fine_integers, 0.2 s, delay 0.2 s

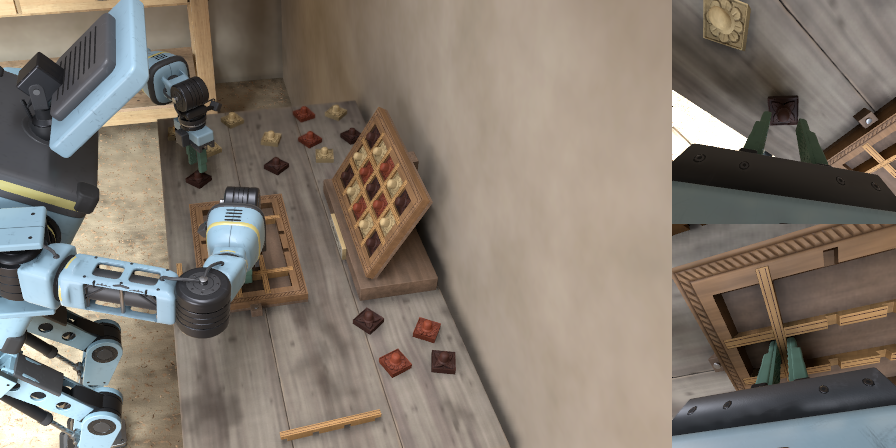R 485 -91 24, 0 -1 -100, 0 100 -1, 11. L 410 304 58, 0 0 -100, 48 -88 0, 36. Base. Camera 385 -1309 1238, 18 73 -66, 98 -22 3
48529,-9125,2374,72,-31382,139,1118,41030,30375,5809,-30404,-7811,-14,3613,0,0,0

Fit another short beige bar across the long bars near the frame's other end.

48538,-9119,2058,73,-31401,119,3014,41051,30384,5791,-30405,-7811,-12,3613,1,0,0
